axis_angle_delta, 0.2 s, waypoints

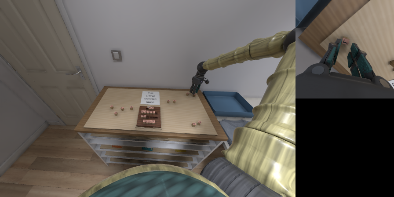R 654 -710 66, -1 1 -100, -18 98 1, 30. Head -22 41. Camera 128 -31 620, 70 -28 -66, -37 -93 0

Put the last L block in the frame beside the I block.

position: 0.0 -0.3 -0.9; rotation: 0.21 0.03 0.98 0.5
head: 0.2 0.0
